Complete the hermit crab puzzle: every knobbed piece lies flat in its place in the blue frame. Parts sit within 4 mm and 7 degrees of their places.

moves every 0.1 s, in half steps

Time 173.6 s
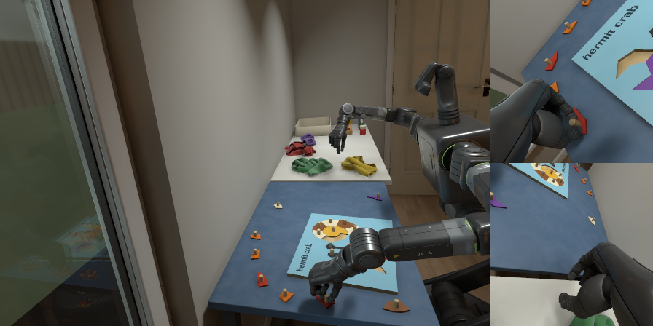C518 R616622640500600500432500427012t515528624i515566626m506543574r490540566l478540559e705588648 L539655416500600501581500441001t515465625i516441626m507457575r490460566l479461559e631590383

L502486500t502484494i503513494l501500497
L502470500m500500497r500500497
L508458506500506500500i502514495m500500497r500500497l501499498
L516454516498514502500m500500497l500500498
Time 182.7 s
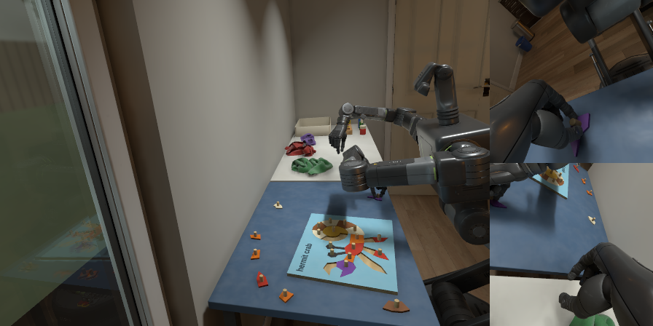C518 R616622640500600500432500427012t515528624i515566626m506543574r490540566l478540559e704588648 L635655563500600500400500502001t515465625i516441626m506456574r490460566l478461559e585602495

Lt501493497i501507497m500500499r500500499
Lt501487495i502512495m500500497r500500497l501500497
Lt501485495i502514495
L502498496m500500497r500500497
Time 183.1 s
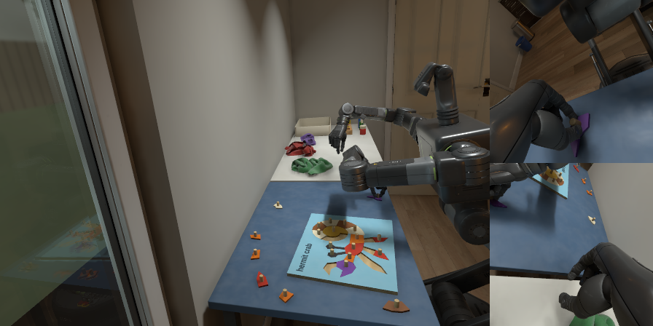C518 R616622640500600500432500427012t515528624i515566626m506543574r490540566l478540559e704588648 L635655563500600500400500502000t515464624i516442625m506456572r490460564l479461557e585602495

Li502514495m500500497r500500497l501499498
Lm500500497l501499498
Lm500500497r500500497l500500498
Lm500500497l500500498
L500496498m500500497r500499497l500500498
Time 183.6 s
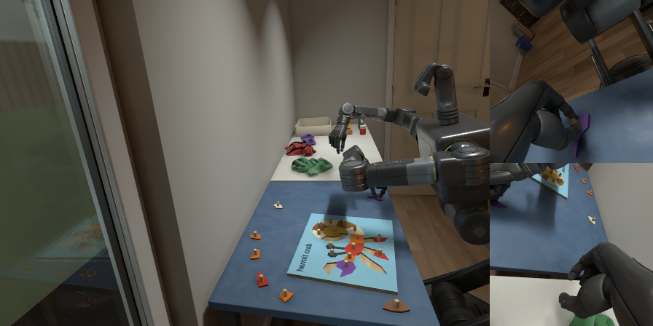C518 R616622640500600500432500427012t515528624i515566626m506543574r490540566l478540559e704588648 L635655563500600500400500502000t515464624i516443625m506456567r490460560l479460554e585602495

L500486498
L500472496500498500500m500500497r500499498l500499498
L496460488500496500500
L486454478500490502500
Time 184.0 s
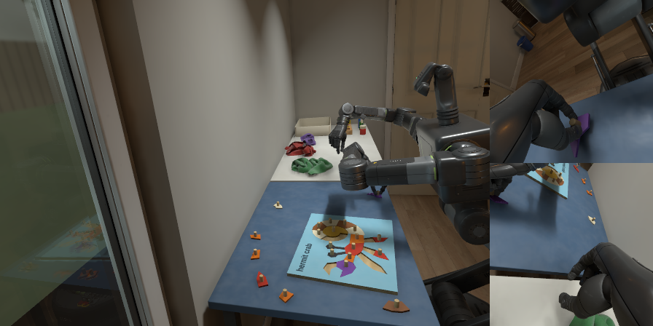C518 R616622640500600500432500427012t515528624i515566626m506543574r490540566l478540559e704588648 L634650562500600500400500501000t515464624i516443625m506456564r490459557l478459551e584600493

L469456457498482502500m500499499r499499499l500499499
L453462435498472502500e470470415
L440474417496464502500e468474387
L432484409496458500500e477482373
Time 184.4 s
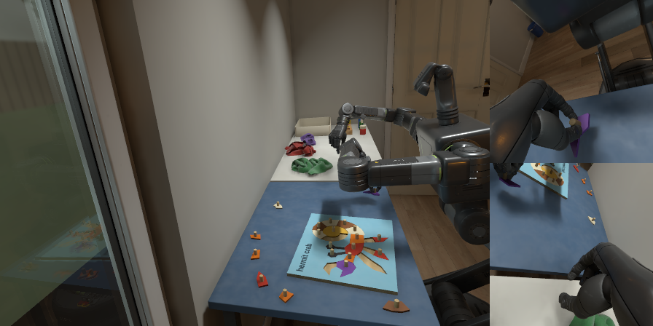C518 R616622640500600500432500427012t515528624i515566626m506543574r490540566l478540559e704588648 L625643550499600498402498482001t515464624i516443625m506455563r490458556l478458551e578594476

L430492407496456500500e489488368
L432492405496456502500e501488366
L430494405494458502500e513490370
L430494407494458500500e523490376
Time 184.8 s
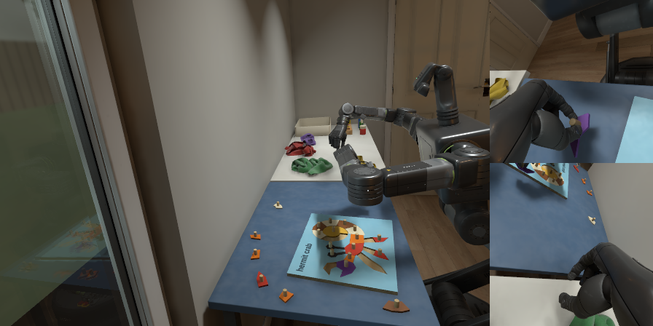C518 R616622640500600500432500427012t515528624i515566626m506543574r490540566l478540559e705588648 L609641530499600495413497451001t515464624i516443625m506455563r490458556l478458551e578592447

L428494404494456500500e532490381
L430496405494456500500e540494387
L428498404496458500500e548494397
L428498404496458500500
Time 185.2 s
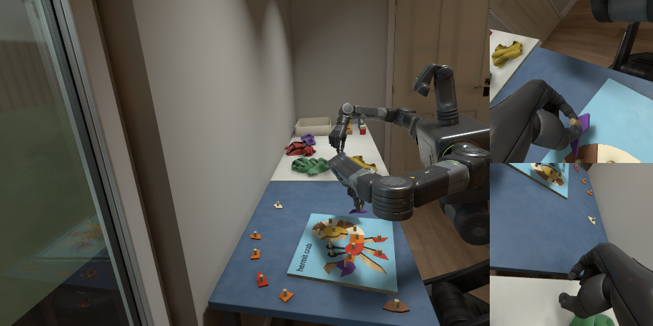C518 R616622640500600500432500427012t515528624i515566626m506543574r490540566l478540559e705588648 L594641509502600492433495426001t515464624i516443625m506455563r490458556l478458551e586590422

L428500404494458500500
L430500407494456498500
L430502405496456498500
L428502404496458498500e549494447
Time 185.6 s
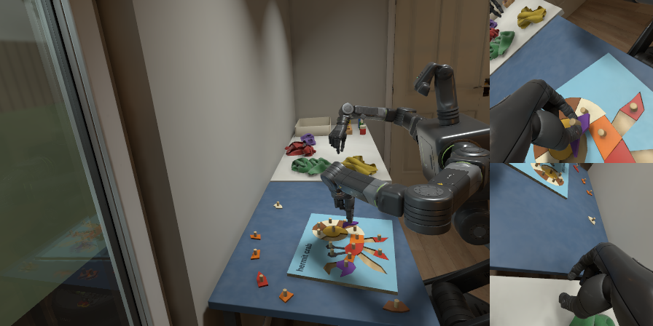C518 R616622640500600500432500427012t515528624i515566626m506543574r490540566l478540559e704588648 L578641489506599490460494408001t515464624i516443625m506455563r490458556l478458551e598590405

L428504404496458498500
L428504406496458498500
L430506405496458498500
L430504405496458498500
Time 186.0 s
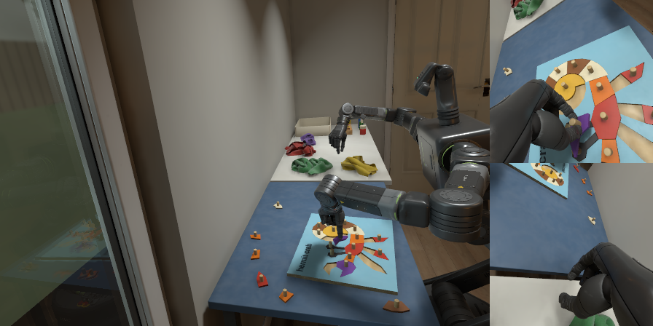C518 R616622640500600500432500427012t515528624i515566626m506543574r490540566l478540559e704588648 L562642469512599491491492401001t515464624i516443625m506455563r490458556l478458551e607590397

L438504415496462498500
L447504431496468498500
L463506451498478500500
L479510470498486500500e502496498
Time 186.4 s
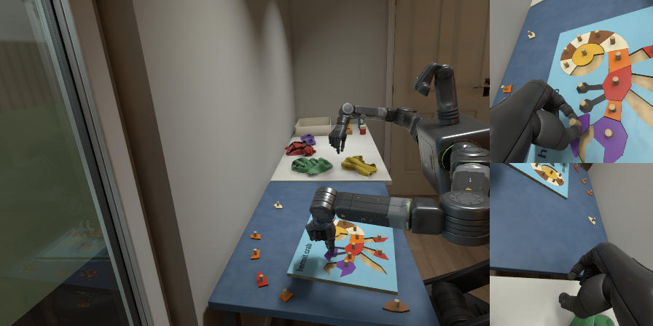C518 R616622640500600500432500427012t515528624i515566626m506543574r490540566l478540559e704588648 L551644454516598492514490402001t515464624i516443625m506455563r490458556l478458551e610591395

L490526484e500498500
L496540492500496500500
L500530498
L500510500
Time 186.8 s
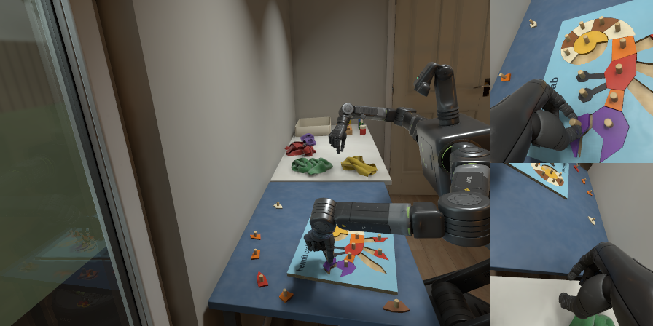C518 R616622640500600500432500427012t515528624i515566626m506543574r490540566l478540559e704588648 L549651452517598492518489402001t515464624i516443625m506455563r490458556l478458551e610592395

hold
L502498500
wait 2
L504498500
hold
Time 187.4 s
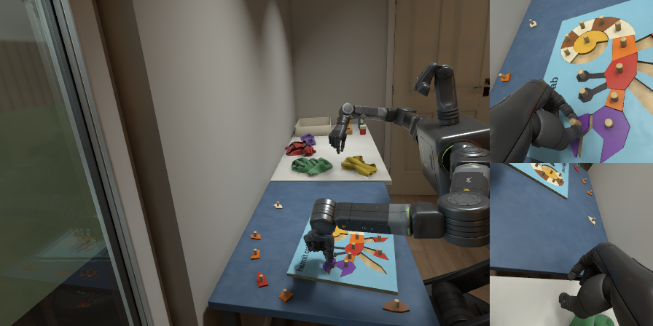C518 R616622640500600500432500427012t515528624i515566626m506543574r490540566l478540559e704588648 L550651452516598492518489402001t515464624i516443625m506455563r490458556l478458551e610592395

L504498500
L504498498500500498500
L504502498
L502506500
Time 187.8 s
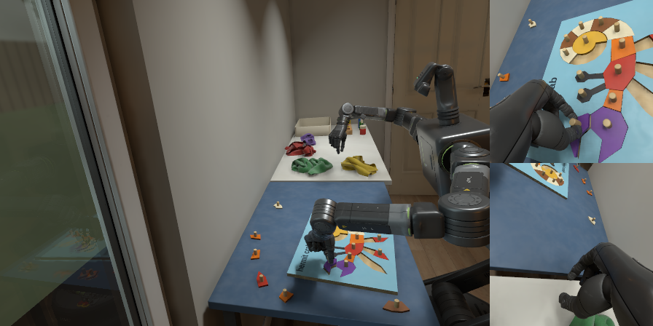C518 R616622640500600500432500427012t515528624i515566626m506543574r490540566l478540559e704588648 L550651452517598492518489402001t515464624i516443625m506455563r490458556l478458551e610592395

L502508500
L502508500
L500504500
L496500502500500502500
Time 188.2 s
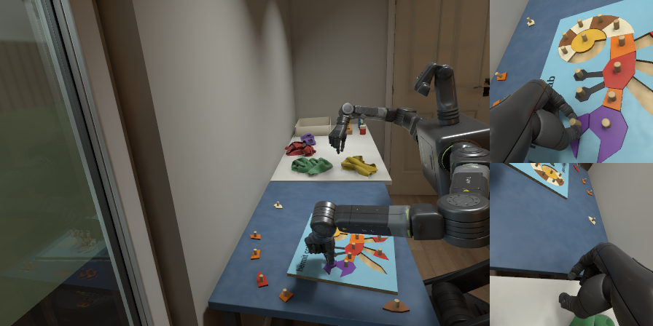C518 R616622640500600500432500427012t515528624i515566626m506543574r490540566l478540559e704588648 L550653452517598492518489402001t515464624i516443625m506455563r490458556l478458551e609592395

L500500500504500508500
L506502498510500516500
L508502496514500520500
L508502494514500518500
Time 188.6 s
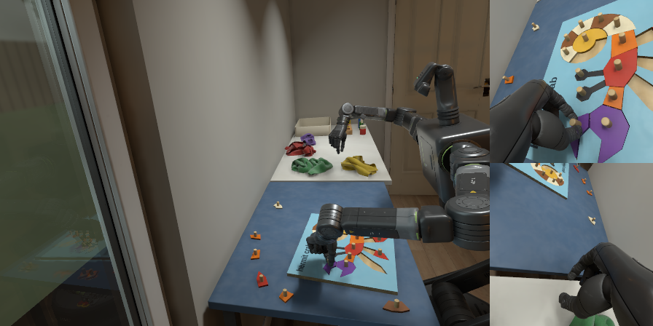C518 R616622640500600500432500427012t515528624i515566626m506543574r490540566l478540559e704588648 L550653452508600498519497402001t515465624i516443625m506455563r490458556l478458551e614592392

L506502496508500512500
hold
Lt502485495r500499499
hold
Lt502489497i502510497r500499500
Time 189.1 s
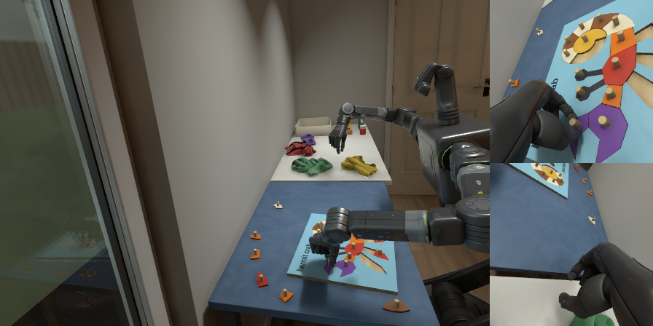C518 R616622640500600500432500427012t515528624i515566626m506543574r490540566l478540559e704588648 L550654452503600501519501402001t515464624i516443626m506455563r490457556l478458550e617593390

Lt501496499i501503499r500500501
L502500500t500501500i500499500r500501500
L502502500t500501500r500501500
Lt500502500i500499500
L500498498t500503500i499498500
L500492498t500506500i499494500m500500502r500500502l500501501
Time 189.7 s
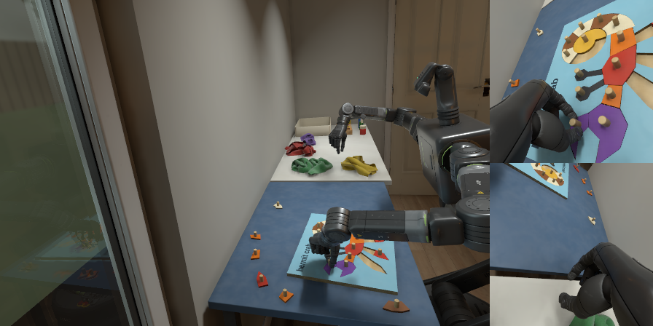C518 R616622640500600500432500427012t515528624i515566626m506543574r490540566l478540559e704588648 L550654452503600501519501402005t515468624i516440626m506455563r490458556l478458550e617593390

L502482500t500507500i499492500m500499504l500501503
L500474498t500504500i499495500m500501505r500501505l501503504
L492464494500498500500t500501500i500498500m500502507l501502505
L482458486500494500500l501501503
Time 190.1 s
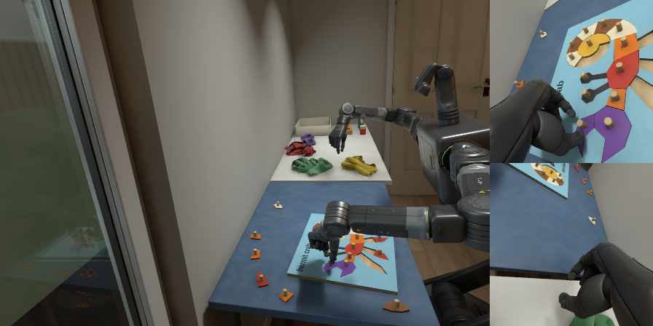C518 R616622640500600500432500427012t515528624i515566626m506543574r490540566l478540559e704588648 L549648451503600501520501402012t515473624i515434626m506456570r490459561l479461556e617592390

L463466473500488502500m500501504r500502503
L441482459500482502500m500500502r500501503l500500502
L423490446498476502500m500500502
L415494440498474502500r500500502e464496523
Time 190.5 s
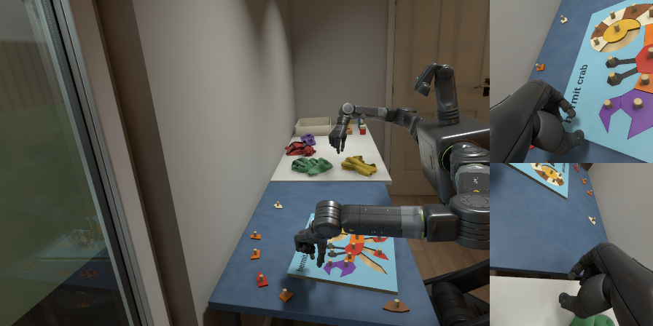C518 R616622640500600500432500427012t515528624i515566626m506543574r490540566l478540559e704588648 L536644441501600501534501406012t515472624i515434626m507457573r490460564l478461558e613592392

L411498438498472502500r500500502l501500502e457496529
L411500438498472504500e455500533
L423504444498476504500r500499501
L435506455498480502500
